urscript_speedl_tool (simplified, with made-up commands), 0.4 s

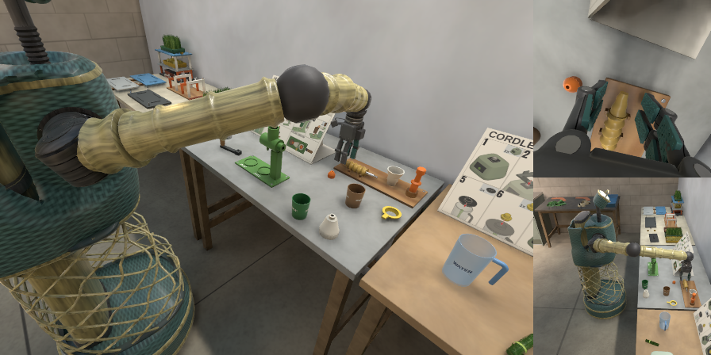R 338 526 941, 0 100 1, 74 -1 67, 56. Base. Camera 586, 2 56 83, 100 -3 0

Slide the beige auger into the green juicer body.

speedl(in_tool([0.000, 0.000, 0.067, 0.00, 0.00, 0.00]), a=5)
rq_move(127)
set_base([0.000, 0.000, 0.000])
